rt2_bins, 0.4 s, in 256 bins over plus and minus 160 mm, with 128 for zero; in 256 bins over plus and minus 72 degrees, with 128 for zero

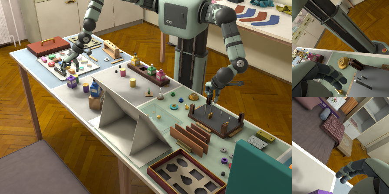R 592 -370 108, 1 0 -100, 85 -52 1, 52, tips 13 7 104, 20 71 106, 5 72 105, -9 34 55. L 413 384 125, 0 1 -100, 64 77 1, 36, tips 13 -15 104, 20 -63 105, 5 -64 105, -8 -34 55. Base. Camera 1587 824 942, -68 -48 -56, -57 82 0

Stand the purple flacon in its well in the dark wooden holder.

0 124 126 121 128 129 107 90 128 128 128 128 128 128 128 128 128 128 128 128 128 128 128 128 128 128 140 128 128 128 128 128 128 128 128 128 128 128 128 128 128 128
